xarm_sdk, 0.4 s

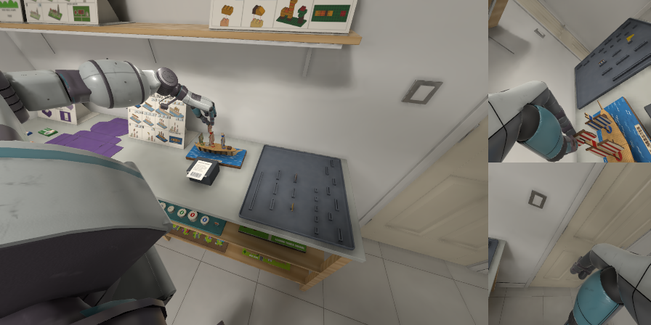R 648 -246 496, 0 0 -100, 100 0 0, 119, tips 21 -14 152, 30 130 154, 6 130 155. L 542 716 217, 30 10 -95, -69 71 -15, 0, tips 21 -48 153, 25 -66 155, 9 -55 81. Base. Head 48 44. Camera 174 60 641, 49 53 -69, 74 -68 0
right.set_servo_cartesian([648.0, -246.4, 496.2, 180.0, -0.1, 90.1])
right.set_gripper_position(850)
right.move_thumb(21.3, -13.6, 151.9)
right.move_index(30.0, 129.6, 153.6)
right.move_middle(5.7, 130.3, 154.5)
left.set_servo_cartesian([542.1, 716.2, 217.0, -171.2, 16.0, -133.1])
left.set_gripper_position(0)
left.move_thumb(21.2, -47.7, 153.3)
left.move_index(24.8, -66.1, 155.3)
left.move_middle(8.9, -55.3, 80.6)
base.move(0.0, 0.0, 0.0)
head.move(47.5, 44.0)

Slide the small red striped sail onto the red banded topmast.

right.set_servo_cartesian([648.1, -246.2, 496.2, 180.0, -0.1, 90.1])
left.set_servo_cartesian([542.3, 716.4, 202.9, -171.2, 16.0, -133.1])
left.move_thumb(22.9, -54.7, 151.3)
left.move_index(25.9, -59.1, 153.1)
left.move_middle(8.9, -55.5, 80.3)
base.move(0.1, 0.2, 0.0)
